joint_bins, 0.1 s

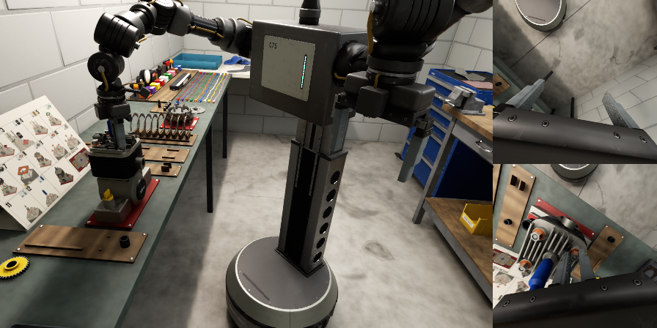R joints 108 6 -118 63 -75 27 146, 635 -130 1063, 0 0 -100, -2 100 0, 16. L joints -20 135 20 103 -72 39 126, 440 486 1226, 0 0 -100, 0 100 0, 110. Torso joints 795. Base. Camera 866 689 1442, -57 -66 -49, -77 63 5

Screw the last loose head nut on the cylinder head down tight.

128 128 128 127 128 128 128 62 128 128 128 128 128 128 128 255 128 128 128 128
